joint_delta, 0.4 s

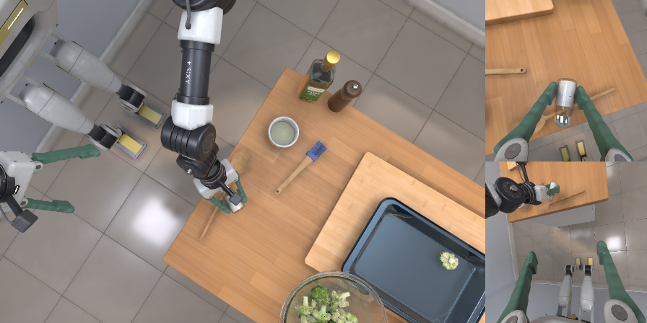R joints 159 40 -87 141 -71 20 -158, 411 -140 315, 32 27 -91, 5 -96 -27, 124. L joints 128 4 -116 83 -48 -12 -35, 707 -17 69, 48 -21 -85, -40 -91 0, 38. Torso joints 463. Camera 706 25 1019, -4 7 -100, 84 54 0

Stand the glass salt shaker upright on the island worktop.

L493523544510483486602462
